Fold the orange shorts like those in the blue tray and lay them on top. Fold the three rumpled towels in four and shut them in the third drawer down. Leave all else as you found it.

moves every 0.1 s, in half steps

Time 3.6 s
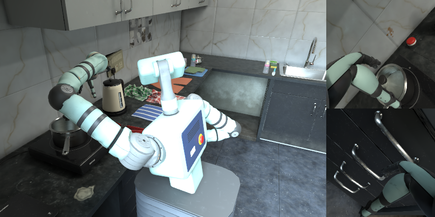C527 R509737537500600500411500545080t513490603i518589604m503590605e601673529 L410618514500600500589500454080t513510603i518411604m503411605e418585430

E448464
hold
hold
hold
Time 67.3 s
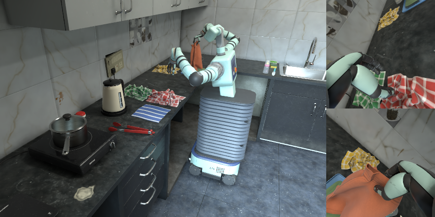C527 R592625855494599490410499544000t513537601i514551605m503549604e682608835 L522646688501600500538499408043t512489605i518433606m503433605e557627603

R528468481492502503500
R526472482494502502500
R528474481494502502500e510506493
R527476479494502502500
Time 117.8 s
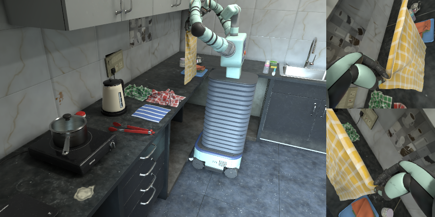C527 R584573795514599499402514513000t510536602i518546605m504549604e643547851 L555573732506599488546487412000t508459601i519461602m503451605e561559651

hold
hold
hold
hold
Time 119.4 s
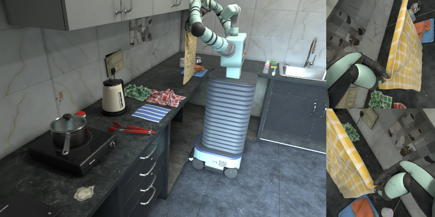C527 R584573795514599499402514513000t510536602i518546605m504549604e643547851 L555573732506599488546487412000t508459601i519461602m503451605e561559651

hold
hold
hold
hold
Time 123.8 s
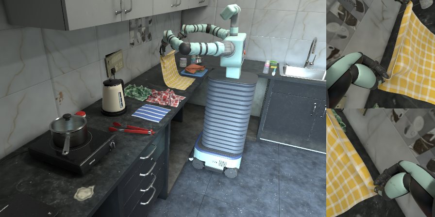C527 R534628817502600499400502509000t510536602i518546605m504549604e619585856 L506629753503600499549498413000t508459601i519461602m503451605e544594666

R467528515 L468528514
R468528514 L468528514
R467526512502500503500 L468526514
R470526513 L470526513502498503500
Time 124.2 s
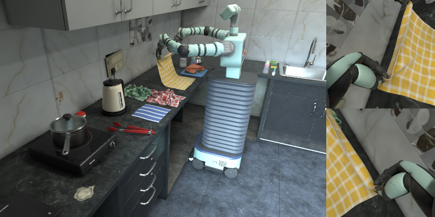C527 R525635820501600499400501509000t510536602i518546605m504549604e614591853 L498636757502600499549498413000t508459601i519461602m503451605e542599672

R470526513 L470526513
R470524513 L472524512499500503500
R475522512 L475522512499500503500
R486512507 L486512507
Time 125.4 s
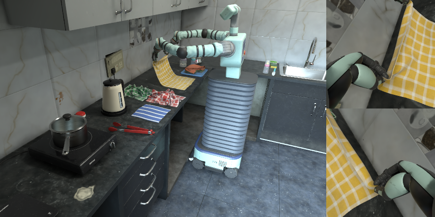C527 R518642823500600500400500509000t510536602i518546605m504549604e610596850 L490642760501600500550500413000t508459601i519461602m503451605e541603679

hold
L503496501
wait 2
R504512499 L503510498
R506528498498502501500 L505524497
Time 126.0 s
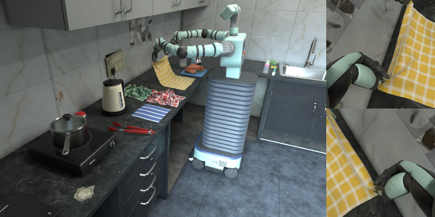C527 R518642823500600500400500509000t510536602i518546605m504549604e610596850 L490643760501600500550500413000t508459601i519461602m503451605e542604679

R508532497 L508528497501500502500
R512526497501504502500 L509526496
R517522496 L513522494
R518518495500502500500 L516516492
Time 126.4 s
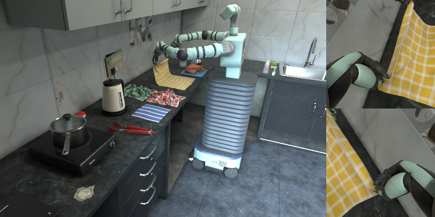C527 R520650823499600500401499512000t510536602i518546605m504549604e611600851 L492650760500600500550500413000t508459601i519461602m503451605e542607677

R525512490501502502500 L525512490501500502500
R534508486 L535510484502500503500
R547506480501500504500 L547506480502500503500
R556506476501500504500 L556504476501500504500
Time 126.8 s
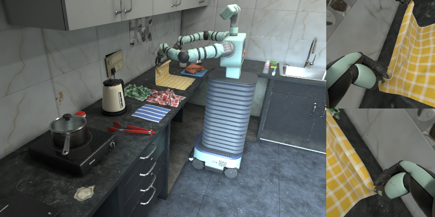C527 R527653820497600501401497513000t510536602i518546605m504549604e616601854 L498653756498600502550503413000t508459601i519461602m503451605e544609669

R561506476502500503500 L560506474501502504500
R561510476502500503500 L560508474502502503500
R556514476502500503500 L558514475502500503500
R555520477502500503500 L555520477502500503500
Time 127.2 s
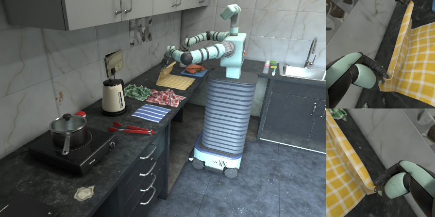C527 R540656814493600503401493513000t510536602i518546605m504549604e622602859 L511656751494600503549506413000t508459601i519461602m503451605e547610659

R555528477501500504500 L555528477502500503500
R556534476501500504500 L556532476501500504500
R556536476502500503500 L556536476501500504500
R555538477502500503500 L555538477502500503500
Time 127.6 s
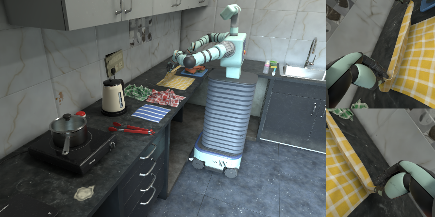C527 R551663809490599504401489513000t510536602i518546605m504549604e626608861 L523663745490599505549509413000t508459601i519461602m503451605e552614651

R552538477502500503500 L553538479502500503500
R549536479503500505500e513532501 L549536479501500504500
R545536481502500506500e513532498 L544536480501500504500
R544536482 L541534482502500503500
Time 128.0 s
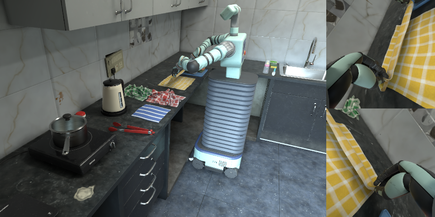C527 R562672804486599506402485513000t510536602i518546605m504549604e630616861 L533672741487599506549512413000t508459601i519461602m503451605e557620645

R544536482502500503500 L542534484502500503500
R541536482 L540536485501500504500
R538534484502500503500 L538534484501500504500
R536532485501500504500 L534532486502500503500
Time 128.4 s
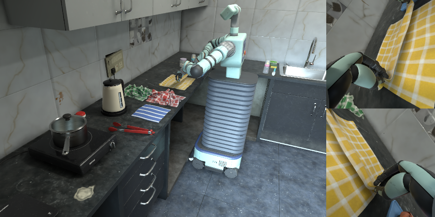C527 R571680800483598507402483512000t510536602i518546605m504549605e634625860 L542680737484598507548514414000t508459601i519461602m503451605e564627641

R528528488502500506500 L531528489502500503500
R523524492 L527524489501500504500
R520520494501500502500 L523520492501500504500e516514492
R514516495501502502500 L522516493
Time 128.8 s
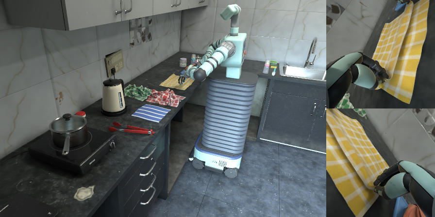C527 R576686798481598508403480512000t510536602i518546605m504549605e637631858 L547686735481598509548517414000t508459601i519461602m503451605e568632638

R512514497e501510494 L517514493
R511512498500502500500 L515512494
R507510500500504500500 L514510495
R506508498 L511506498
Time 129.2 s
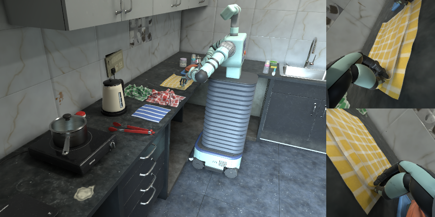C527 R577690798481598509403479515000t510536602i518546605m504549605e638634857 L551690733481598509548517414000t508459601i519461602m503451605e571634637

R504502499498502501500
L504500499
hold
R502498499
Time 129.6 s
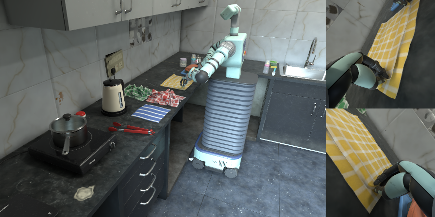C527 R578690797480598508403479516000t510536602i518546605m504549605e639634857 L551690733481598509548517414000t508459601i519461602m503451605e572635637

hold
R506498498 L505498497
R509500496 L509500496
R511500495 L511498495
R511498495t506524488 L508498494i497508496
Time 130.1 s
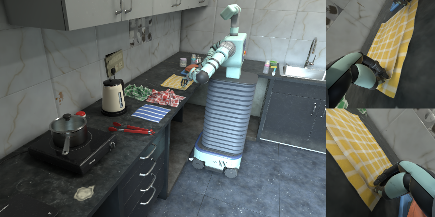C527 R579691797480598508403479515000t510536602i518546605m504549605e639636857 L553691732481598509548517414000t508459601i519461602m503451605e573635636

R509498496t505517492i498487494m500493497 L508498494t507486493i498505497m500509496
R508498497t504503499i499497498m500498499 L508498494t506501500i498497501m500504498
R509498499t503492502i500504500m500501500 L506498494t505513503i498488503m500498500
R509498499t504491503i502505501m500502501 L504496495i499490504m501500500
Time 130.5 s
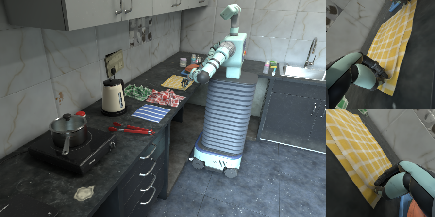C527 R581691796480598508403479515001t510535603i517547604m503549604e640636856 L554691731481598509548517414000t508462602i518458603m503450605e574635635

R507496500t503487502i501509501m500506501 L504496495t506518503i499484503m501495500
R507496500t501494501i501505501m500503501 L504498495t503509502i499493502m500498500
R509498499t500494500i500506500m500506500 L504498495t500508501i499493500m500493500
R509498499t500499500i500501500m500502500 L504496495t499501500i500499500m500498500
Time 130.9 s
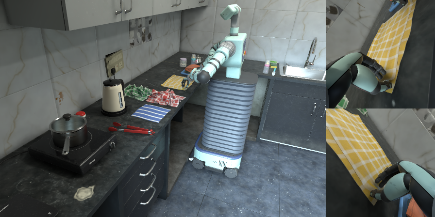C527 R582691796480598508403479515017t513524605i518555605m503554606e641637857 L554691730481598509548517414019t514477605i517445606m504446605e574634634

R509496499t500494500i500505500m500506500 L504496492t499505499i500495499m500493500
R509496499 L506496491t500504500
R512496499 L507496493m500496500
R513496498e499498503 L508496490
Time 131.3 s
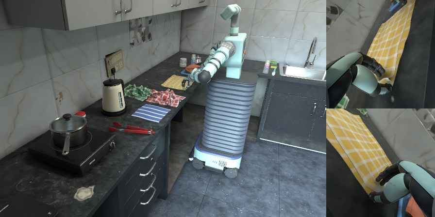C527 R584691796480598508403479516027t513519605i518559605m503560606e642637857 L555691728481598509548517414028t513481605i518441605m504440605e575633633

R515496497 L509496489
R515496497 L509494489
R513494498 L508494490
R510492500499498498500t500499500i500501500m500501500 L506492491499502498500t500501500i500499501m500499500
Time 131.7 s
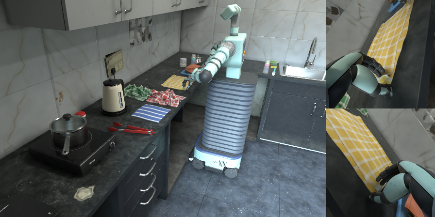C527 R587690795480598508403479515028t513519605i518560605m503560606e643637857 L557690726481598509548517414029t513482605i518440605m504440605e576632630

R506486501497496492500 L501484494497506492500
R501478504495492486500t500498500i500502500m500502500 L496478498494508487500t500502500i500498500m500498500
R496468505495490482500 L494470499492510484500
R496462505495488482500t500498500i500502500m500502500 L494460499492512484500
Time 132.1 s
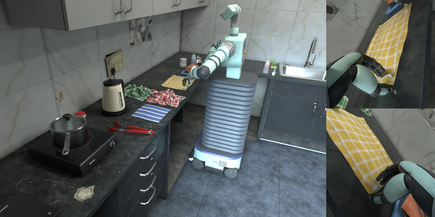C527 R587686796489599504401489511032t513517605i518561605m503562606e641631860 L556686725489599505544509411032t513483605i518438605m504438605e571623631

R496458505495488482500 L494458499492510484500t500501500i500499500m500499500
R496456505494488485500e482436517 L493458500492510484500i500499500
R498458504496484491500t500499500 L489460498496512491500
R499460506499476496500i500501500 L483466497499514496500t500501500i500499500m500499500
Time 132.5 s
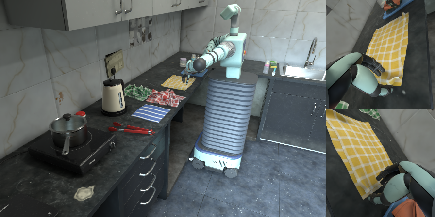C527 R586677797500600500400500500034t513516605i518563605m503563606e638618864 L554677725499600500536501407034t513484605i518437605m504437605e565611632

R497460507500474500500 L473470496499514498500
R496460508500474500500 L463468496500512500500
R497460509500472500500 L455470494500512500500
R497460509500472500500t500499500m500501500 L445470494500514500500t500501500
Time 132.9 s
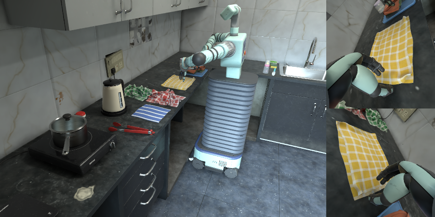C527 R585669798500600500402500479035t513516605i518564605m503563606e642607867 L546671724500600500527500404035t513484605i518437605m504436605e563602633

R495460511499474498500 L438472494500514500500
R495460511499474498500 L434472492500514500500
R495458511500474500500 L429472492501514502500
R495460511500476500500 L431474494501512502500
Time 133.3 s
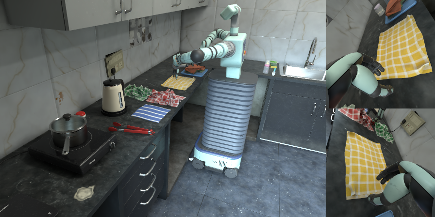C527 R584660801500600500409500460036t512515605i518564605m503564606e645596869 L531665722500600500516500401036t513485605i518437605m504436605e560599636

R497474507500484500500 L458484495
L489494498500502500500
hold
L503496501
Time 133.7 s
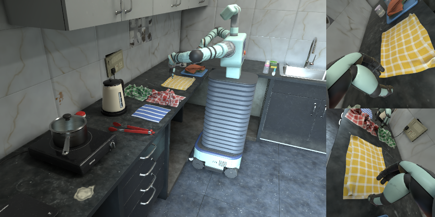C527 R583657802500600500412501453036t512515605i518564605m503564606e647592869 L525664722500600501513501401036t513485605i518437605m504436605e559599637

hold
hold
R500498500 L502498499
R500500500 L502500499
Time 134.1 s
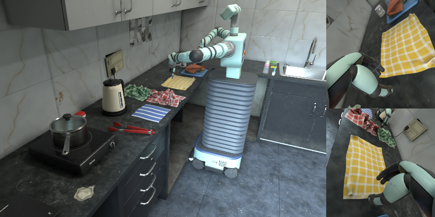C527 R583657802500600500412501453036t512515605i518564605m503564606e647592869 L525663722500600501513500401036t513485605i518437605m504436605e559599637

hold
hold
hold
R488498472498494501500 L493500514500504500500
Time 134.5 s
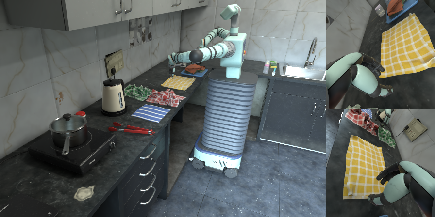C527 R583657801500600500412500453036t512515605i518564605m503564606e646593869 L525664722500600500513500401036t513485605i518437605m504436605e559599637

R476498444498488501500 L481506530500508500500
R471500435500488500500 L476510533498508501500
R471500435500488500500e427512470 L478508532498508501500
R475500438500486500500 L482508531501508502500
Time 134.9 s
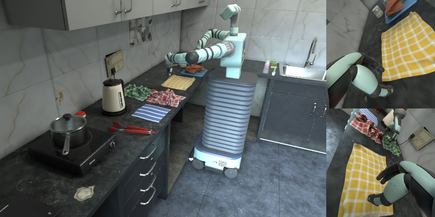C527 R575658787501600500417501444036t512515605i518564605m503564606e631596864 L519666730501600500506500400036t513485605i518437605m504436605e554604644

R477502438501486502500 L486508529501508502500
R478504440499486503500 L486508526501508502500
R478504442498486501500 L486508526499508503500
R476506444498488501500 L486510526498508501500
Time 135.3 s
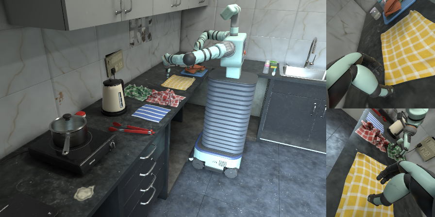C527 R570660773501600500424501435036t512515605i518564605m503564606e617599856 L516669736500600500499500400036t513485605i518437605m504436605e551608651

R477506445498488501500 L487512523500508500500
R479506447498486501500 L487512521501508502500
R479508447499486503500 L491510518501508502500
R480510446499488503500 L493510519500508500500
